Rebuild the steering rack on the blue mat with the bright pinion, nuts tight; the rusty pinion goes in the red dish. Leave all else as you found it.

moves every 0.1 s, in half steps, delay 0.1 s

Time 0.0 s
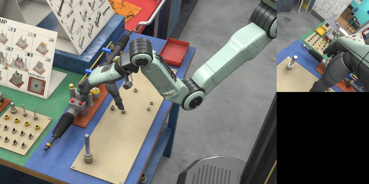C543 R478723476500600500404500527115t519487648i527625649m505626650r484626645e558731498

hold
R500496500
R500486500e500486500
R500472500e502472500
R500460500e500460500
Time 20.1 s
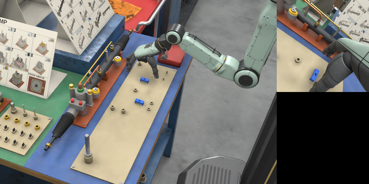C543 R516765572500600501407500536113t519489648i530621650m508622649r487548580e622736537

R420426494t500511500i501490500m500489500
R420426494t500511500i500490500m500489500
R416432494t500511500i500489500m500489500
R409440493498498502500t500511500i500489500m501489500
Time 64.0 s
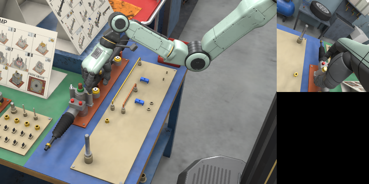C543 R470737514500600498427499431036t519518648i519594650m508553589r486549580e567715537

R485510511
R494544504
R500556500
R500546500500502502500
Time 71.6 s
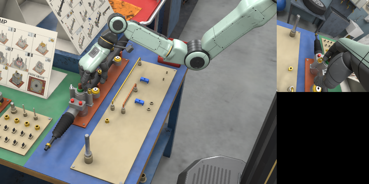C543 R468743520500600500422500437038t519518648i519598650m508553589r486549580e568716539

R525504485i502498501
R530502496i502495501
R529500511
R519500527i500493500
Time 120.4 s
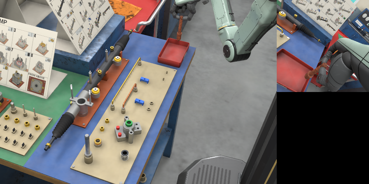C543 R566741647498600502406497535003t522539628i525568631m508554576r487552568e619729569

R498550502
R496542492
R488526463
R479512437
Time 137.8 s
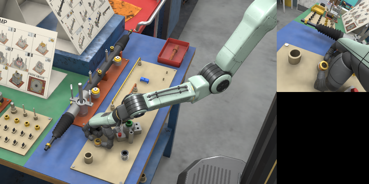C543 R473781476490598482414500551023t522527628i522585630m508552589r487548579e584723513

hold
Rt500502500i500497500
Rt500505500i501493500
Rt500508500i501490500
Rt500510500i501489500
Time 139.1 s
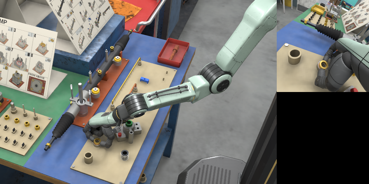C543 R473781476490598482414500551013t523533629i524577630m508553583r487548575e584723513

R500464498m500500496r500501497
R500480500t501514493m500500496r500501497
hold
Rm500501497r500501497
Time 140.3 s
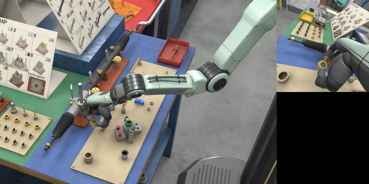C543 R469758484486598484422499562014t523533629i525577631m508554575r487552568e581721513

R477448551500526500500
R479448551502526500500
R479446553502528502500
R477452553502528502500
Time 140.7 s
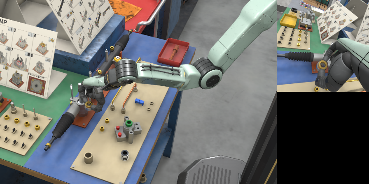C543 R464747496483598487436499577014t523533629i525577631m508554575r487552568e574717513

R477458553502528500500
R475466553502528500500
R475474555500528502500
R475482555500528502500
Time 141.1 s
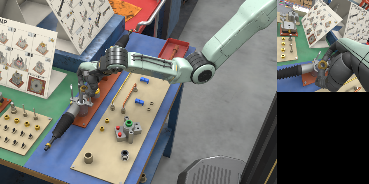C543 R459738508480598492454498589014t523533629i525577631m508554575r487552568e567711513

R477490551502526500500
R482498539502520500500
R491510522500512500500
R496512508
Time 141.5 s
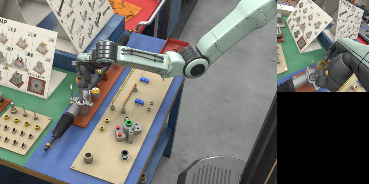C543 R455737518478598496470498595014t523533629i525577631m508554575r487552568e560706515

R500506502
R502500500502500502500
hold
R500500500500500500500
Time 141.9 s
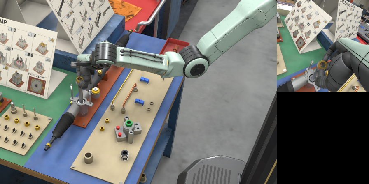C543 R455738519478597497471497596014t523533629i525577631m508554575r487552568e560706515

R500500500498500498500
R500502502498500494500
R500508502
R500514500500500496500
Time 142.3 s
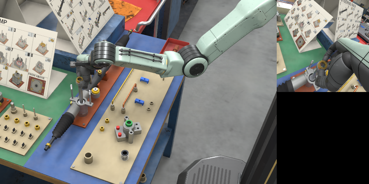C543 R454739519480598496471499596014t523533629i525577631m508554575r487552568e559705515

R502520500
R500520500
R500526500
R502536500
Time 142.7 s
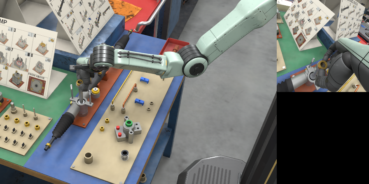C543 R454743519481598495471499596013t523533629i525577631m508554575r487552568e559705516

R502552502
R498558500
R500558500
R502558500
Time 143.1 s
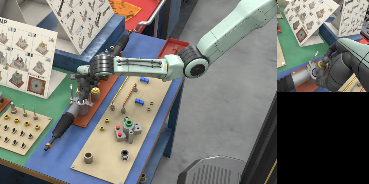C543 R455754519482598496471499596013t523534629i525577631m508554575r487552568e560707516

R502550500
R500538500t502513494
R500522500
R500512502
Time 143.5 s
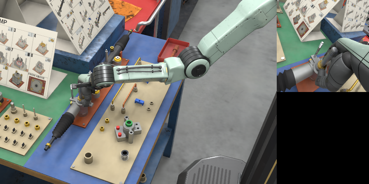C543 R455763518481598496471499596013t523533629i525577631m508554575r487552568e561707516

hold
R498506500
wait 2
R498508500t501507497i500492497
Rt500501500i500499500
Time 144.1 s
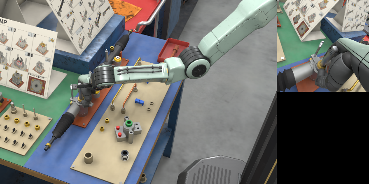C543 R455764518481598496471499596013t523533629i524577631m508554575r487552568e561708516

Rt500499500i500501500
hold
Rt500498500i500502500
Rt500498500
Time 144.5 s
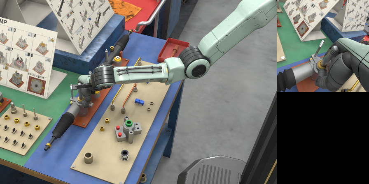C543 R455764518481598496471499596014t523533629i524578631m508554575r487552568e561708516

Rt501494501i500506500m500500501r500500501
Rt500492500i499509500m500499506r500498505
Rt500492500i499506500m500499507r500497508
R500496500t499494500i499502500m500500507r500497508
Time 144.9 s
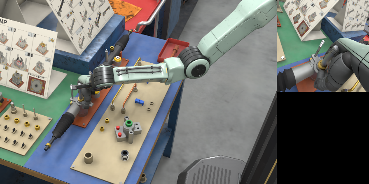C543 R455765519481598495471499596024t523527628i524585631m508554579r487551571e561707516

R500468500i499499500m500500507r500499506
R500436500t499503500m500499506r500500504
R500410500m500499505
R500400500t500504500
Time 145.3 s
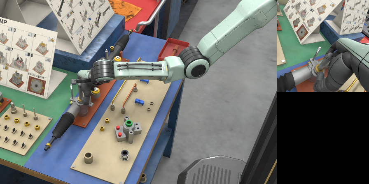C543 R455755519481598495471499596026t522524629i523585631m508553587r487549578e561708516

R500412500r500500501
R500436500
R500466500
hold
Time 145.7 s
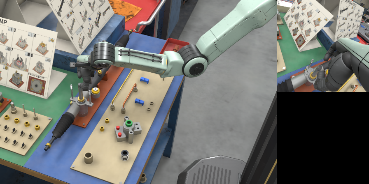C543 R455738518481598495471499596023t522527629i522585631m508552589r487549580e559705515

hold
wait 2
Rt500498504i500504506m500500505
Rt500487515i501517516m499506526
Rt502472520i503530519m498533552
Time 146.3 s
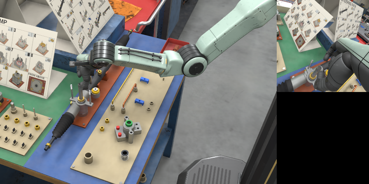C543 R455738518481598496471499596025t522526631i522588634m508552592r487549580e559705515

Rt498466514i505532511m498560552
Rt499473504i506518503m500564533
Rt497486499i506507500m503539509
Rt498494499i504504500m502520501
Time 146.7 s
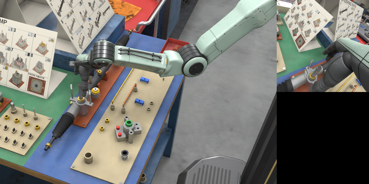C543 R455738518481598496471499596108t521490648i528622650m506614650r487549580e559705515

hold
Rm501505500
R500496500t500502501i500497501m500498500
R506478494500498500500t500506501i500493501m500494500
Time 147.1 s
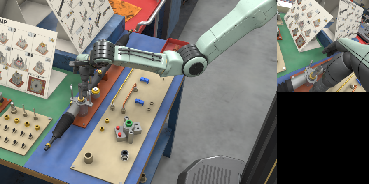C543 R455738518481598496471499596115t520487648i531625649m508625650r487549580e559705515

R513460483500494498500t500509501i500489501m500490500
R530466462502488496500t500511501i500489500m500489500
R543484444504482496500t500509501i500490500m500489500
R551504433504480496500t500506500i500490500m500489500
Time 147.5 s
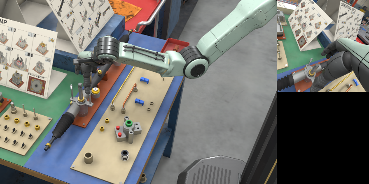C543 R459732513483598495465499594097t520497649i531612650m508614650r487549580e560705514

R551516433504480494500t500504499i500489500m500489500
R551524435504480494500t500502498i500490500m500489500
R549528437504478494500t500506500i500490500m500489500
R549534437504478494500t500508500i500490500m500489500
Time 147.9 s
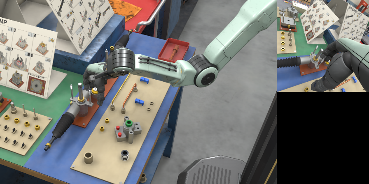C543 R471735498488599496450497587077t520503649i531599650m508600650r487549580e568711509

R549538437502480494500t500511500i500489500m500489500
R549542437502480494500t500509500i500495500m500494500
R547544437504480494500t500510500i500494500m500494500
R547542437504480494500t500510500
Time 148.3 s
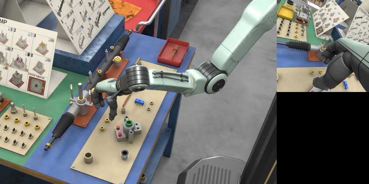C543 R481744484493600497437498578055t520514649i531589650m508589650r487549580e577716506

R547540437502480494500t500511500
R549542437502480494500t500503499i500497499m500497499
R547542439502482496500t500509498i500494499m500494498r500500498
R545550442502482496500t500502500i500501500m501500500r500499500
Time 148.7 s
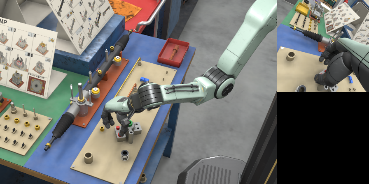C543 R492753470497600499426499567041t520524649i531584650m508584650r487549580e585720503

R541558448502482496500t500505500i500499500m500499500
R528558464502488496500t499499501i500503501m500503501r500500501
R515552481500494498500i500502500
R504532494i500502500
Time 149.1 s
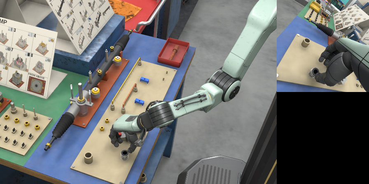C543 R499765460500600501419499559037t520528649i531584650m508584650r487548580e590722501

Rm500501500
hold
hold
hold
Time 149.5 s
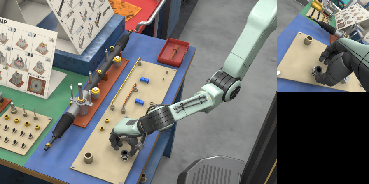C543 R499768460500600500419500559039t519527649i531585650m508585650r487549580e591722501

R500514500
R502530500
R502532502
R500526500
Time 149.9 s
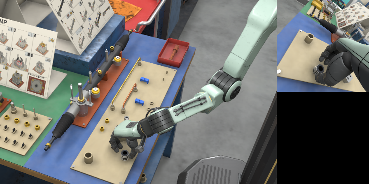C543 R500772460500600500419500559039t519527649i531585650m508585650r487549580e591723502

R500516500
hold
hold
hold
Rt500505500i500497500m500497500
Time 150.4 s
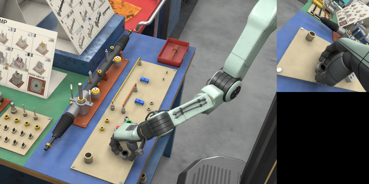C543 R500775460500600500419500559039t519527649i531585650m508585650r487549580e592723502

Rt500508500i500493500m500493500
Rt500511500i500490500m500490500
Rt500505500i500489500m500490500
Rt500499500i500495500m500495500
